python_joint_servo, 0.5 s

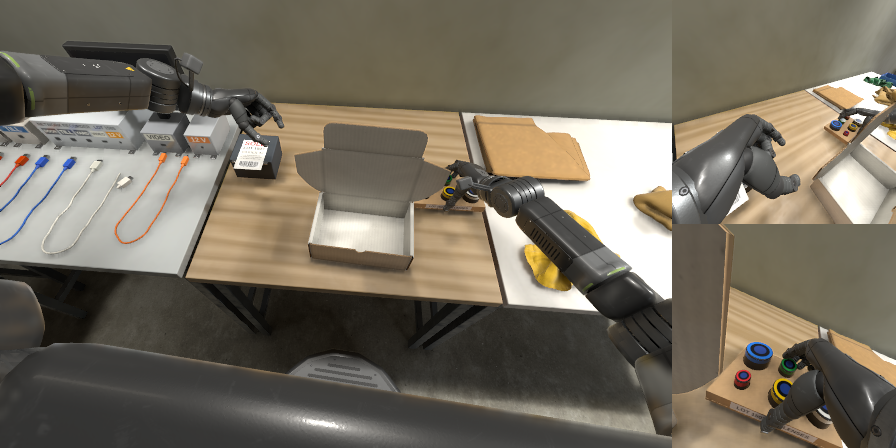R joints 39 38 -51 75 44 -30 33, 607 -218 842, 20 32 -93, 97 4 22, 96, tips 15 -10 124, 22 99 126, 2 103 125, -12 95 121, -27 95 107. L joints 104 48 -136 74 3 37 144, 561 227 1021, -20 -68 -71, -96 28 0, 32, tips 15 -14 124, 14 -79 126, 6 -43 74, -10 -40 66, -21 -39 60. Torso joints 369. Base. Head 8 57. Camera 65 10 1448, 54 8 -84, 14 -99 0
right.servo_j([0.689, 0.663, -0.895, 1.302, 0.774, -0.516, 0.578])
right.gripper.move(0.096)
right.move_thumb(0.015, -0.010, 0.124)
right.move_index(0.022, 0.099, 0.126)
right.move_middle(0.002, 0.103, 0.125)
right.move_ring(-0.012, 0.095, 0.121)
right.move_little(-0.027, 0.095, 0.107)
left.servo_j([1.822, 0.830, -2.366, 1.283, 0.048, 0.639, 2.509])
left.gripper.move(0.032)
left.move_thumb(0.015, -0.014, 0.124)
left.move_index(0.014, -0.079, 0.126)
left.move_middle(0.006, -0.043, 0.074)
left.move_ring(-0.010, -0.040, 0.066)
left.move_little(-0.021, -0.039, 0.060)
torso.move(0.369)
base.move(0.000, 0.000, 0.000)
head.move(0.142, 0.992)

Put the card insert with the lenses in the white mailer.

right.servo_j([0.615, 0.661, -0.860, 1.298, 0.718, -0.379, 0.589])
right.gripper.move(0.081)
right.move_thumb(0.015, 0.021, 0.128)
right.move_index(0.019, 0.085, 0.128)
right.move_middle(0.005, 0.086, 0.126)
right.move_little(-0.027, 0.096, 0.107)
left.servo_j([1.820, 0.829, -2.365, 1.280, 0.049, 0.641, 2.508])
left.move_middle(0.006, -0.043, 0.073)
left.move_ring(-0.010, -0.041, 0.066)
left.move_little(-0.021, -0.039, 0.059)
head.move(0.144, 0.991)
